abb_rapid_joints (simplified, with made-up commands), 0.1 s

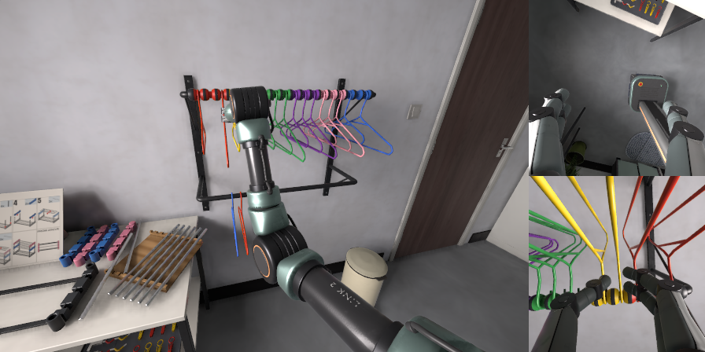R joints 74 -1 88 -17 -84 -82, 736 -295 575, 94 -28 -20, 29 96 4, 16, tips 0 -17 146, 12 16 147, -12 17 147. L joints 17 123 119 -53 90 -66, 349 401 353, 0 0 -100, 0 -100 0, 126, tips 0 75 145, 12 -74 147, -12 -74 147. Torso joints 595. Base. Head -30 23. Camera 134 -45 642, 80 -46 -39, -50 -87 0
T_ROB_R: MoveAbsJ [73.5,-1.1,88.3,-17.3,-83.8,-82.4], v10, fine, tool0;
T_ROB_R: g_MoveTo 16.2;
T_ROB_R: Set_thumb [0.0,-16.9,145.8];
T_ROB_R: Set_index [11.5,16.2,146.7];
T_ROB_R: Set_middle [-11.5,16.5,146.9];
T_ROB_L: MoveAbsJ [16.6,123.5,118.8,-52.9,89.7,-66.3], v10, fine, tool0;
T_ROB_L: g_MoveTo 126.1;
T_ROB_L: Set_thumb [0.0,75.1,145.4];
T_ROB_L: Set_index [11.5,-74.1,146.5];
T_ROB_L: Set_middle [-11.5,-74.1,146.5];
Set_torso [594.6];
Set_base [0.0,0.0,0.0];
Set_head [-30.1,23.1];

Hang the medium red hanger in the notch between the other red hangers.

T_ROB_R: MoveAbsJ [66.7,-2.4,101.8,-19.1,-89.7,-84.9], v600, fine, tool0;
T_ROB_R: g_MoveTo 16.3;
T_ROB_R: Set_thumb [0.0,-17.9,145.7];
T_ROB_R: Set_index [11.5,15.9,146.7];
T_ROB_R: Set_middle [-11.5,16.7,146.9];
Set_base [0.0,-0.1,0.0];
